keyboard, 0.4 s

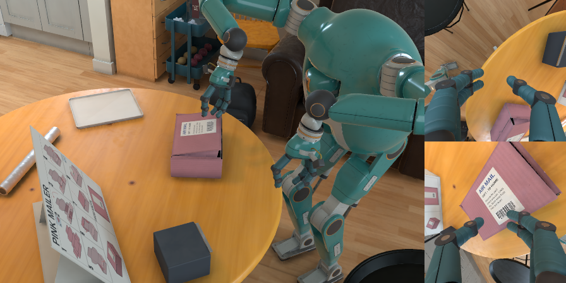R 28 814 1232, -28 91 -30, 62 41 67, 39, tips 0 -29 146, 12 28 146, -12 28 146. L 230 808 906, -20 98 -6, -93 -21 -30, 40, tips 0 29 146, 12 -28 147, -12 -28 147. Base. Camera 970, 2 60 80, 100 -4 0

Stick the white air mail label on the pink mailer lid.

R> d4 f28 s9 k2 q2 j2
